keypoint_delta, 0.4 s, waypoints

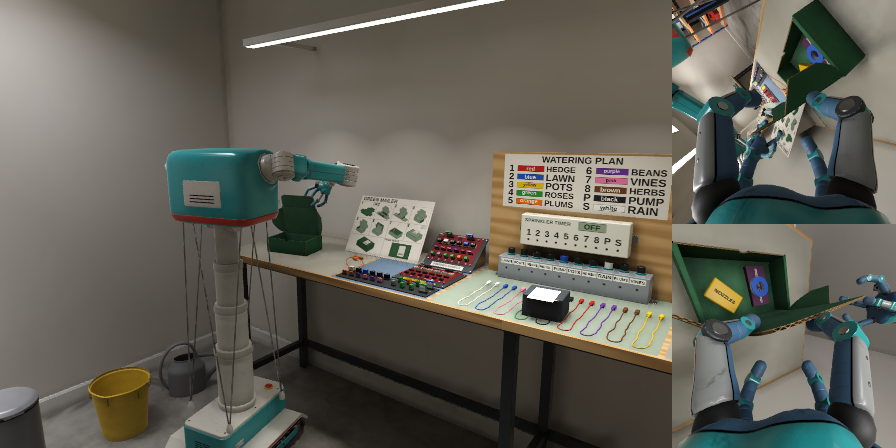R -127 355 2394, -66 72 19, -9 -33 94, 69, tips 0 -42 123, 40 0 123, 0 40 123, -40 0 123. L -350 372 2500, 50 53 -68, -48 83 29, 67, tips 0 40 123, 40 0 123, 0 -40 123, -40 0 123. Base. Camera 1454, 0 20 98, 100 2 0

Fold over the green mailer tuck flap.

R459503431556525593531475548t500501500i501500499m500500500r500500500 L500500499498503502503496500t500500500i500500500m500500500r500500500 B500500500
